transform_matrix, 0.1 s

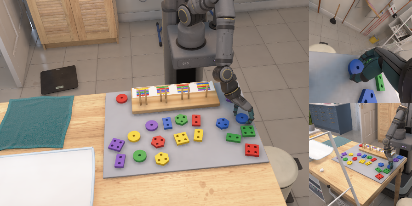R 515 142 775, -1 0 -100, 71 70 0, 46, tips 13 9 105, 18 68 106, 3 67 105. Base. Camera 1427 -249 1813, -71 3 -70, 9 99 -5
matrix: -0.704 0.710 -0.006 0.515 0.710 0.704 0.003 0.142 0.007 -0.002 -1.000 0.775; gripper: 0.046; thumb: 0.013 0.009 0.105; index: 0.018 0.068 0.106; middle: 0.003 0.067 0.105
base: 0.000 0.000 0.000

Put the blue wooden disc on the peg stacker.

matrix: -0.710 0.704 -0.006 0.511 0.704 0.710 0.003 0.139 0.007 -0.002 -1.000 0.792; gripper: 0.031; thumb: 0.013 0.023 0.104; index: 0.017 0.060 0.105; middle: 0.003 0.060 0.104
